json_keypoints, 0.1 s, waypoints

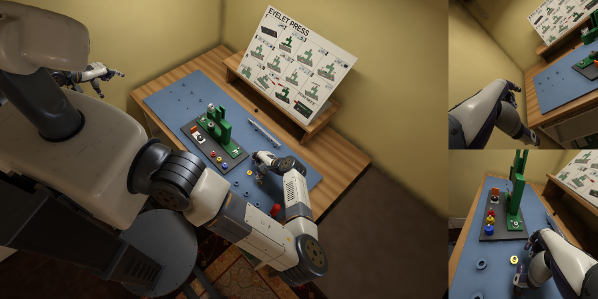R 392 -346 49, -19 28 -94, 83 56 0, 19, tips 17 23 107, 17 71 108, 6 43 74, -10 40 66, -21 39 60. L 420 300 221, 32 -12 -94, -88 32 -34, 71, tips 15 12 123, 15 -105 123, 6 -44 74, -10 -41 66, -22 -40 59. Base. Camera -96 -370 961, 49 16 -86, 39 -92 5
{"right": {"points": [415.2, -379.2, 161.4, 375.9, -356.5, 48.6, 408.1, -334.7, 48.5], "thumb": [16.5, 23.3, 106.6], "index": [16.7, 70.9, 107.7], "middle": [6.3, 43.5, 74.0], "ring": [-10.0, 40.3, 65.9], "little": [-21.5, 39.2, 59.7]}, "left": {"points": [382.1, 314.0, 334.1, 379.9, 314.6, 205.7, 460.6, 285.1, 236.7], "thumb": [14.8, 11.9, 122.6], "index": [14.7, -105.2, 123.4], "middle": [6.4, -43.6, 74.0], "ring": [-10.0, -40.6, 66.4], "little": [-21.6, -39.6, 59.2]}, "base": [0.0, 0.0, 0.000]}

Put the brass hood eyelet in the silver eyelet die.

{"right": {"points": [410.8, -372.3, 139.9, 371.4, -349.7, 27.1, 403.7, -327.8, 27.0], "thumb": [16.5, 23.2, 106.6], "index": [16.2, 71.0, 107.6], "middle": [6.3, 43.5, 74.1], "ring": [-9.8, 40.3, 65.3], "little": [-21.3, 39.2, 59.8]}, "left": {"points": [382.0, 313.4, 334.5, 379.1, 314.9, 205.9, 461.0, 285.5, 237.0], "thumb": [14.8, 12.0, 122.6], "index": [14.6, -105.2, 123.4], "middle": [6.4, -43.6, 73.9], "ring": [-10.0, -40.6, 66.6], "little": [-21.2, -39.6, 58.3]}, "base": [-0.2, -0.1, 0.000]}
